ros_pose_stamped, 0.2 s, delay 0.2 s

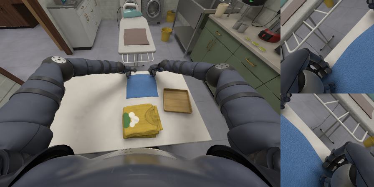R 704 -106 16, 3 3 -100, 93 36 4, 15, tips 16 34 123, 21 63 124, 4 65 125, -12 62 122, -28 64 109. L 690 100 17, 3 -2 -100, -98 19 -3, 19, tips 15 -32 123, 21 -66 125, 4 -67 125, -12 -63 122, -28 -66 110. Base. Head 0 57. Camera 118 0 623, 54 0 -84, 0 -100 0
right_pose: {position: {x: 0.7036, y: -0.1058, z: 0.0165}, orientation: {x: 0.564, y: 0.826, z: 0.021, w: 0.001}}
right_gripper: {position: 0.0146}
right_thumb: {thumb_x: 0.0156, thumb_y: 0.0345, thumb_z: 0.1226}
right_index: {index_x: 0.0210, index_y: 0.0629, index_z: 0.1244}
right_middle: {middle_x: 0.0044, middle_y: 0.0653, middle_z: 0.1245}
right_ring: {ring_x: -0.0121, ring_y: 0.0623, ring_z: 0.1216}
right_little: {little_x: -0.0280, little_y: 0.0643, little_z: 0.1093}
left_pose: {position: {x: 0.6900, y: 0.0999, z: 0.0167}, orientation: {x: -0.636, y: 0.771, z: -0.018, w: 0.003}}
left_gripper: {position: 0.0190}
left_thumb: {thumb_x: 0.0151, thumb_y: -0.0321, thumb_z: 0.1234}
left_index: {index_x: 0.0210, index_y: -0.0656, index_z: 0.1251}
left_middle: {middle_x: 0.0042, middle_y: -0.0665, middle_z: 0.1249}
left_ring: {ring_x: -0.0123, ring_y: -0.0631, ring_z: 0.1219}
left_little: {little_x: -0.0280, little_y: -0.0659, little_z: 0.1095}
base: {forward: 0.0000, left: 0.0000, turn_left: 0.000}
head: {pan: 0.001, tilt: 0.999}

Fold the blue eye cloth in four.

right_pose: {position: {x: 0.7031, y: -0.1066, z: 0.0133}, orientation: {x: 0.564, y: 0.826, z: 0.020, w: 0.000}}
right_gripper: {position: 0.0098}
right_thumb: {thumb_x: 0.0154, thumb_y: 0.0360, thumb_z: 0.1235}
right_index: {index_x: 0.0210, index_y: 0.0603, index_z: 0.1239}
right_middle: {middle_x: 0.0044, middle_y: 0.0617, middle_z: 0.1237}
right_ring: {ring_x: -0.0121, ring_y: 0.0590, ring_z: 0.1216}
right_little: {little_x: -0.0270, little_y: 0.0623, little_z: 0.1094}
left_pose: {position: {x: 0.6895, y: 0.1008, z: 0.0136}, orientation: {x: -0.636, y: 0.772, z: -0.017, w: 0.004}}
left_gripper: {position: 0.0058}
left_thumb: {thumb_x: 0.0155, thumb_y: -0.0395, thumb_z: 0.1213}
left_index: {index_x: 0.0211, index_y: -0.0600, index_z: 0.1240}
left_middle: {middle_x: 0.0042, middle_y: -0.0628, middle_z: 0.1242}
left_ring: {ring_x: -0.0123, ring_y: -0.0611, ring_z: 0.1219}
left_little: {little_x: -0.0276, little_y: -0.0618, little_z: 0.1095}
head: {pan: -0.002, tilt: 0.999}
